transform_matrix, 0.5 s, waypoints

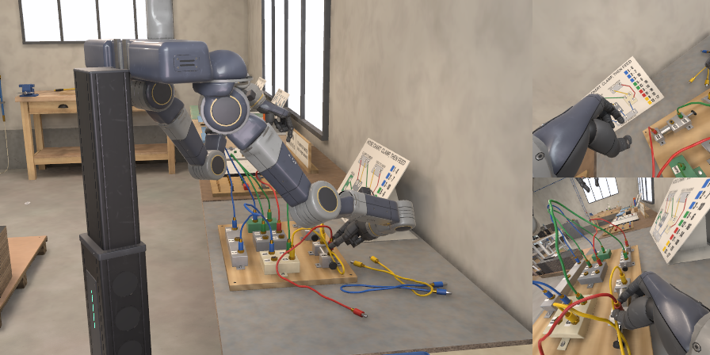R 481 -93 936, -63 46 -63, 60 80 -1, 2, tips 15 34 125, 16 58 126, 7 46 63, -10 44 55, -22 42 51. L 548 267 1172, 13 -6 -99, -90 42 -14, 14, tips 15 -27 124, 15 -68 126, 7 -44 74, -10 -41 65, -21 -39 59. Base. Camera -505 -1318 1524, 51 82 -25, 85 -53 -1
right matrix: -0.501 0.595 -0.628 0.481 0.381 0.804 0.457 -0.093 0.777 -0.011 -0.630 0.936; gripper: 0.002; thumb: 0.015 0.034 0.125; index: 0.016 0.058 0.126; middle: 0.007 0.046 0.063; ring: -0.010 0.044 0.055; little: -0.022 0.042 0.051
left matrix: -0.422 -0.898 0.128 0.548 -0.907 0.418 -0.060 0.267 0.001 -0.141 -0.990 1.172; gripper: 0.014; thumb: 0.015 -0.027 0.124; index: 0.015 -0.068 0.126; middle: 0.007 -0.044 0.074; ring: -0.010 -0.041 0.065; little: -0.021 -0.039 0.059
base: 0.000 0.000 0.000

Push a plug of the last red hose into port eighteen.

right matrix: -0.498 0.594 -0.631 0.480 0.390 0.804 0.449 -0.095 0.775 -0.022 -0.632 0.928; gripper: 0.000; thumb: 0.019 0.065 0.112; index: 0.022 0.028 0.112; middle: 0.007 0.045 0.062; ring: -0.010 0.043 0.056; little: -0.021 0.042 0.051
left matrix: -0.422 -0.898 0.127 0.548 -0.906 0.418 -0.061 0.266 0.002 -0.141 -0.990 1.173; thumb: 0.015 -0.026 0.124
